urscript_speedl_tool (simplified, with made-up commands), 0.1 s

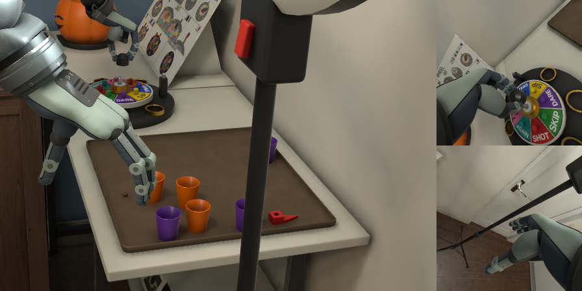R -99 351 620, 0 100 0, 100 0 -9, 81, tips 13 -10 103, 18 89 104, 3 90 105, -11 90 102. L -186 568 1601, 0 100 -1, -83 0 -55, 22, tips 12 -19 104, 20 -54 105, 4 -53 105, -8 -36 47. Base. Camera 707, 3 44 90, 100 -6 0

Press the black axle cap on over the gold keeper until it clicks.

right: speedl(in_tool([0.000, 0.000, 0.000, 0.00, 0.00, 0.00]), a=5)
right: rq_move(0)
right: set_thumb([0.000, 0.000, 0.000])
right: set_index([0.000, 0.000, 0.000])
right: set_middle([0.000, 0.000, 0.000])
right: set_ring([0.000, 0.000, 0.000])
left: speedl(in_tool([-0.061, -0.017, 0.104, 0.01, -0.01, -0.32]), a=5)
left: rq_move(233)
left: set_thumb([0.000, 0.000, 0.000])
left: set_index([0.000, 0.000, 0.000])
left: set_middle([0.000, 0.000, 0.000])
left: set_ring([0.000, 0.000, 0.000])
set_base([0.000, 0.000, 0.00])
